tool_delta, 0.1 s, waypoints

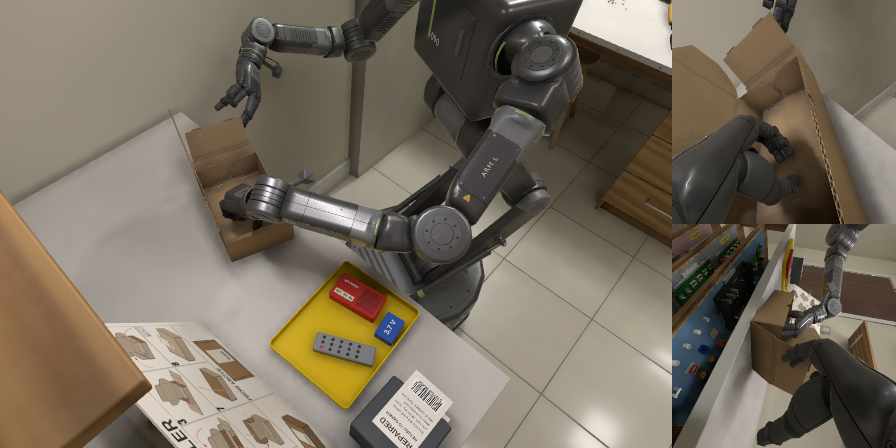R -257 744 861, -68 50 -54, 56 -13 -82, 92, tips 15 -7 124, 24 100 126, 6 100 126, -10 40 66, -21 39 60. L -184 815 597, -8 100 2, 65 7 -76, 23, tips 15 -28 124, 24 -66 126, 6 -65 125, -10 -40 66, -21 -39 59. Base. Camera 1664, 1 81 58, 100 -1 0

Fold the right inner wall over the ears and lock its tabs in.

R497521494511501513472t500516500i500485500m500484500r500500500l500500500 L503502511500501500501t502500501i500500500m500500500r500500500l501500500 B500500500
